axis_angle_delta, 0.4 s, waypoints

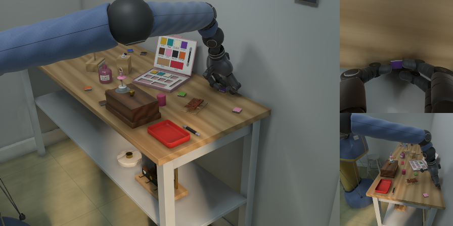R 1010 -384 8, 37 12 -92, -11 99 9, 19, tips 0 -22 158, 15 22 159, -15 18 159. Base. Camera 12 -1457 717, 49 72 -49, 82 -58 -3

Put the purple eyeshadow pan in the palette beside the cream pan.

position: -1.2 0.0 0.1; gripper: 1.7; thumb: 0.0 0.2 0.0; index: 0.0 -0.4 -0.1; middle: 0.0 0.0 0.1
base: 0.0 0.0 0.0
